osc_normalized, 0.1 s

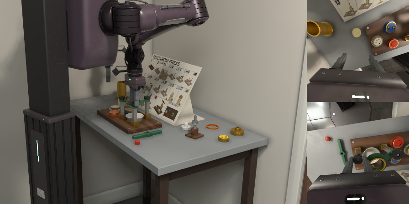R 301 -47 133, 0 0 -100, 34 94 0, 29. L 456 282 162, 0 0 -100, -71 -71 0, 70. Base. Camera -910 -1163 630, 74 61 -29, 64 -76 2

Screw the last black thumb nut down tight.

[0.000, 0.000, 0.000, 0.002, -0.005, -0.301, 1.00, 0.000, 0.000, 0.000, 0.000, 0.000, 0.000, -0.27, 0.000, 0.000, 0.000]
